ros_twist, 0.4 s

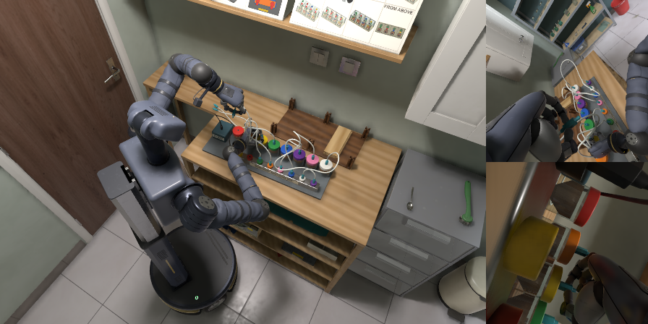R 582 86 974, 90 -38 -23, 41 90 11, 0, tips 15 37 105, 18 58 108, 7 45 63, -10 43 56, -22 42 51. L 401 48 1284, 21 15 -97, -58 81 0, 2, tips 19 -34 107, 20 -57 107, 7 -45 63, -10 -44 56, -22 -42 51. Base. Camera -60 -730 2204, 31 49 -81, 83 -56 -3

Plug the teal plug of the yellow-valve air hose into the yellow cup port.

right_twist: {linear: {x: 0.002, y: -0.003, z: -0.016}, angular: {x: 0.00, y: 0.00, z: 0.00}}
right_gripper: {position: 0.000}
right_thumb: {thumb_x: 0.000, thumb_y: 0.000, thumb_z: 0.000}
right_index: {index_x: 0.000, index_y: -0.001, index_z: -0.004}
right_middle: {middle_x: 0.000, middle_y: 0.000, middle_z: 0.000}
right_ring: {ring_x: 0.000, ring_y: 0.000, ring_z: 0.000}
right_little: {little_x: 0.000, little_y: 0.000, little_z: 0.000}
left_twist: {linear: {x: 0.000, y: 0.000, z: 0.000}, angular: {x: 0.00, y: 0.00, z: 0.00}}
left_gripper: {position: 0.000}
left_thumb: {thumb_x: 0.000, thumb_y: 0.000, thumb_z: 0.000}
left_index: {index_x: 0.000, index_y: 0.000, index_z: 0.000}
left_middle: {middle_x: 0.000, middle_y: 0.000, middle_z: 0.000}
left_ring: {ring_x: 0.000, ring_y: 0.000, ring_z: 0.000}
left_little: {little_x: 0.000, little_y: 0.000, little_z: 0.000}
cmd_vel: {linear: {x: 0.000, y: 0.000}, angular: {z: 0.000}}
